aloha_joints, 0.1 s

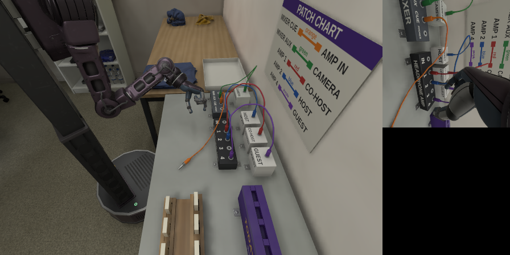R joints -10 0 20 126 -36 -81 -13, 308 -389 164, -33 -58 -74, 89 -46 -3, 28, tips 13 11 105, 13 67 105, 5 37 63, -9 34 55, -18 33 50. Torso joints 813. Base. Camera -52 -793 630, 43 54 -72, 75 -66 -4
[-0.168, -0.008, 0.350, 2.204, -0.629, -1.411, -0.222, 0.34, 0.013, 0.011, 0.105, 0.013, 0.067, 0.105, 0.005, 0.037, 0.063, -0.009, 0.034, 0.055, -0.018, 0.033, 0.050, 0.813, 0.000, 0.000, 0.000]

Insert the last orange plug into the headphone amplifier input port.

[-0.157, -0.051, 0.427, 2.151, -0.728, -1.409, -0.129, 0.34, 0.013, 0.012, 0.104, 0.013, 0.066, 0.105, 0.005, 0.037, 0.062, -0.009, 0.034, 0.055, -0.018, 0.033, 0.050, 0.813, 0.000, 0.000, 0.000]
